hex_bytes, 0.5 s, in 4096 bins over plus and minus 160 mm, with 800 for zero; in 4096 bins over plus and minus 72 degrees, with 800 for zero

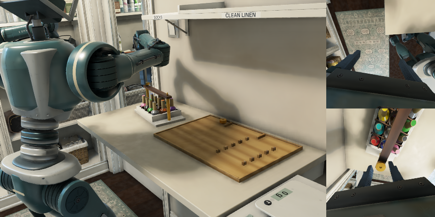R -106 338 1444, 0 100 0, -49 0 -87, 44. L -494 252 1371, 0 100 0, 30 0 -95, 110. Base. Camera 483, -2 32 95, 100 8 0

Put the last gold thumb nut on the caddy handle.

9B885663B8028026A5989800800800800800800000800800800
